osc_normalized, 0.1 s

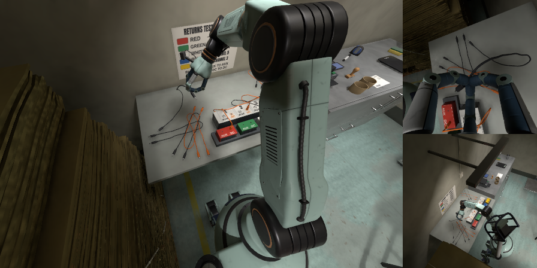R 532 87 1086, -8 58 -81, 68 -56 -47, 0, tips 0 -10 132, 5 4 132, -5 4 132. Base. Camera 39 189 1503, 51 -17 -85, -31 -95 0

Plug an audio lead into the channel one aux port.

[-0.027, -0.058, 0.071, 0.044, -0.096, 0.038, 0.78, 0.000, 0.006, -0.012, -0.007, 0.000, -0.012, 0.006, -0.006, -0.012, 0.000, 0.000, 0.000]
